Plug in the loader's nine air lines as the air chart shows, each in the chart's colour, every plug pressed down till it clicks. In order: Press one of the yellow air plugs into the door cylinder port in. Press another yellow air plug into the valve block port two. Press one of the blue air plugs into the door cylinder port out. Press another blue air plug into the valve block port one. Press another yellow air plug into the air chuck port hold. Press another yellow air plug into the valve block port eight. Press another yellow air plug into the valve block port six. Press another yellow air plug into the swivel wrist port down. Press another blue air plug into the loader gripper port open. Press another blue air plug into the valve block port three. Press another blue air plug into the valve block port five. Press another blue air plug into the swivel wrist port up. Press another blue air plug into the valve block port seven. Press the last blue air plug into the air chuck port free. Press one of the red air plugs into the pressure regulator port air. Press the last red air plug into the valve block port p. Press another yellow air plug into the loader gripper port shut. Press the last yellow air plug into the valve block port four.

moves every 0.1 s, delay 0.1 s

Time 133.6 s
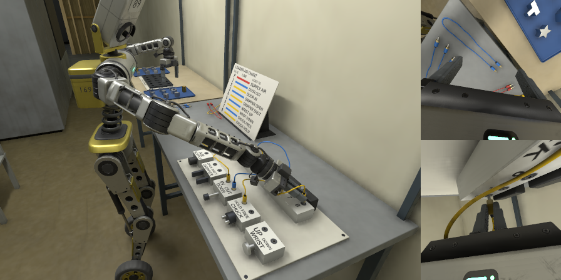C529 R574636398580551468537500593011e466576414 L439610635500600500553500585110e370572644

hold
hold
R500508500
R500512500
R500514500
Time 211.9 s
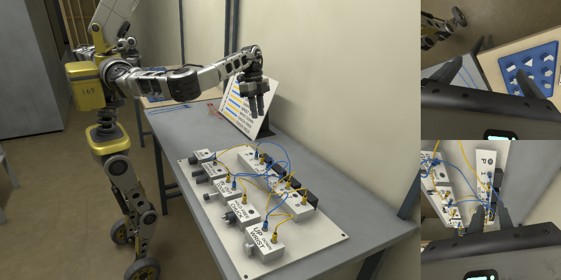C529 R546596472519596480572500569026e486556433 L378610642500600500511500599110e311572620

R500500500501499500500 L499500500 B492499575
B492499577
B492500579
B492500581
B492499583
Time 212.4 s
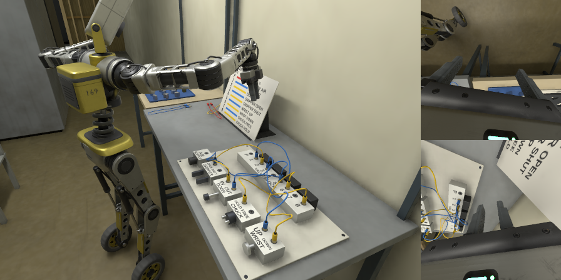C529 R548596519523596487548500588026e502556463 L337610632500600500481500598110e280572590

B492499584
B491499584
B491500584
B491500585
B492499585
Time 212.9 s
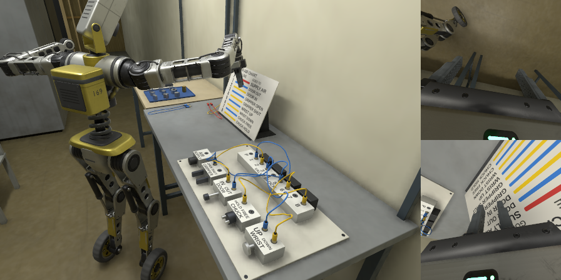C529 R537596563526596495520500598026e509556492 L302610610500600500454500589110e261572558

B492499583
B492499582
B492500581
B492500579
B492499576
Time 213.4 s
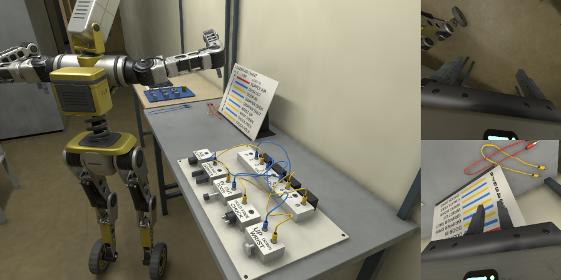C529 R508596609526596504486500599026e504556537 L270610573500600500426500567110e250572506

B492499573
B493499570
B493500567
B494500564
B494500560
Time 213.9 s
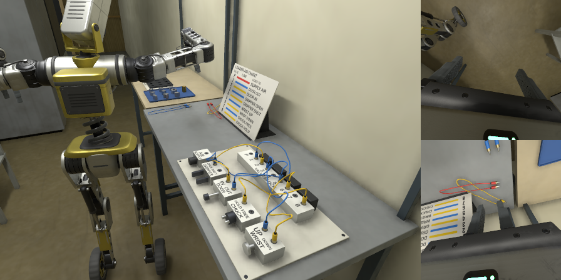C529 R476596636524596511460500592026e491556565 L256610538500600500411500546110e254572468

B494500556
R501500500 B495500551
L500500501 B496499546
B496499541
B496500537
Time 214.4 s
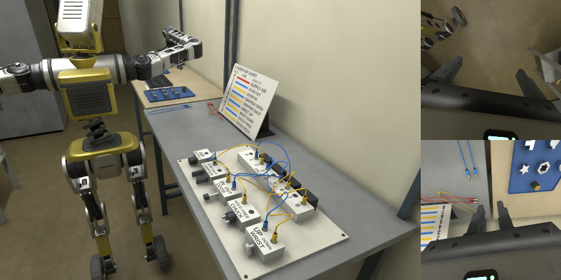C529 R451596648522596515445500583026e480556580 L252610514500600500404500529110e261572446

R501500499 B497500532
B497500526
B498500520
R501500500500501500500 B498500514
R501500500 L500500501 B499500509
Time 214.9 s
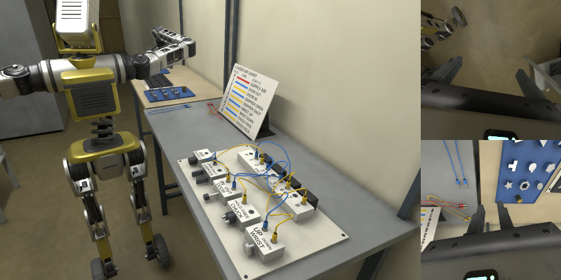C529 R436596653521596517437500577026e471556589 L252610500500600500402500519110e268572432

hold
B501500496
B502500486
B503500476
R501500500 L500500501 B503500467
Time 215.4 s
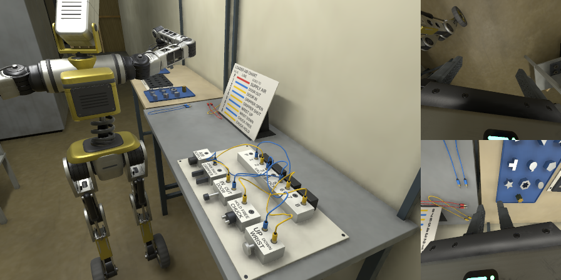C529 R439596653521596517438500579026e471556589 L252610502500600500402500521110e268572432

B504500459
R501500499 B505500451
B506500443
L501500501 B507500436
B508499431
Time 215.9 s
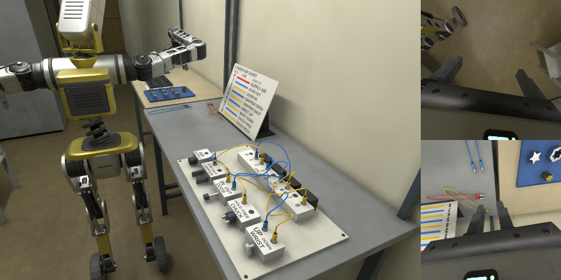C529 R466596641524596513454500589026e485556574 L254610528500600500408500539110e258571455

R501500500 B508499427
B508499424
L500500500 B509500421
B509500420
B509499421
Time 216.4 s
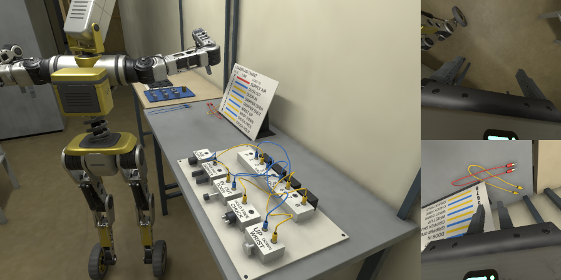C529 R506596611526596504484500599026e503556539 L269611571500600500425500566110e249571504

B508499422
B508499425
B508500429
B507500433
B506500439
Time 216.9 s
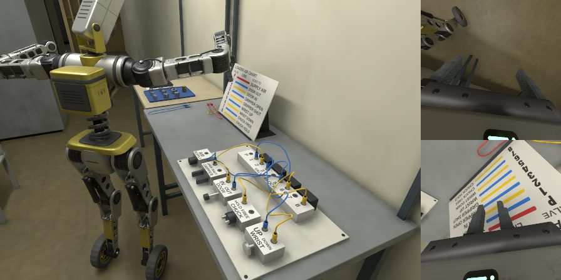C529 R530596579527596498510500600026e509556513 L291610601500600500444500583110e253571537

R500500500 B506499446
B506499454
L499500500 B504500462
R499500501 B503500471
B502500481
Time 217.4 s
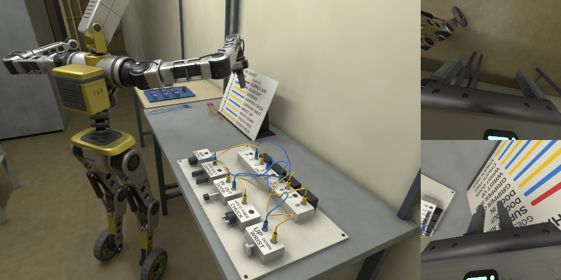C529 R542596552526596493529500596026e508556488 L311610618500600500461500592110e264571566

B501500491
R500500502 L499500500
hold
hold
L501500500
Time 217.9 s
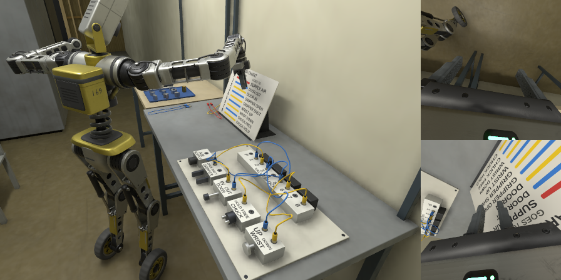C529 R542596550526596492530500595026e508556486 L313610619500600500462500593110e265572568

hold
hold
R499500501500499500503
R495501506499495500500
R489503511499491499500
R486503514498486499495
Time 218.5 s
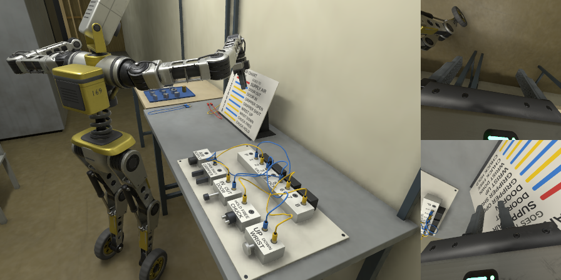C529 R541597551526596492527500596029e508556487 L313610619500600500462500593110e265571568

R486503514497483499500
R486503514497482498500
R486504515497481498500
R486504515497481498500
R486503514497482498500
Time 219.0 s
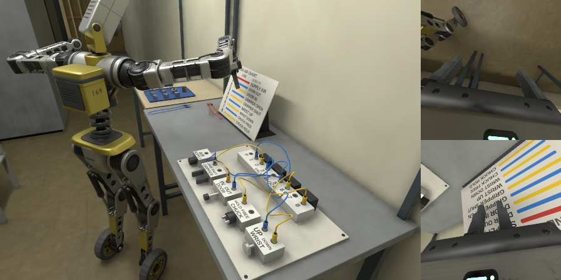C529 R534598559531595496496505600024e508556490 L313610619500600500462500593110e265571568

R486503514497482498500
R486503515496482497500
R486504515496482497500e499494509
R486504514496482497500
R486503514496482497500
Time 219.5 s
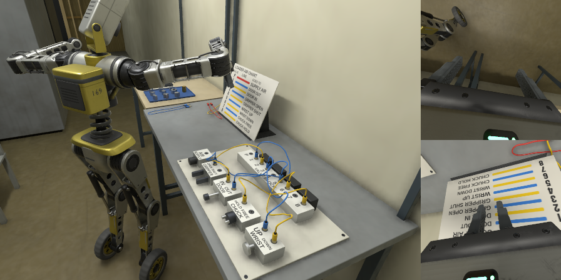C529 R526600567536593501463513592024e508554494 L313610619500600500462500593110e265572568

R486503514496482497500
R486503514495482497500
R486503515495482497500
R486504515495483496500
R486504514495483496500
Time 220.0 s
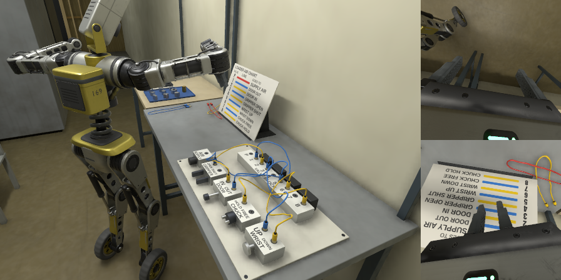C529 R518602575540591506435524572024e508553500 L313610619500600500462500593110e265572568

R487504514495482496500
R487504514495482496500
R486504514494483495500
R486503514494483495500
R486503515494483495500e496494515
